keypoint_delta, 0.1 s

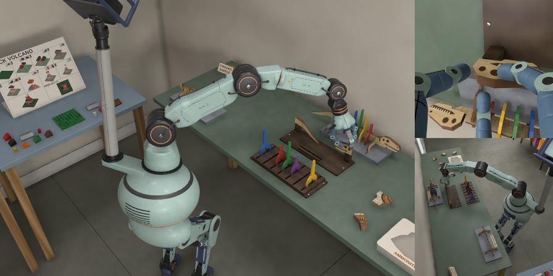R 513 1198 1383, 30 93 -20, -11 24 97, 36, tips 0 -26 147, 22 13 146, -22 13 147. Base. Camera 1282, -3 64 77, 100 5 0

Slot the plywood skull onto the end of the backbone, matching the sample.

R501513500500500496499502505t500500500i500500500m499500500 B500500500
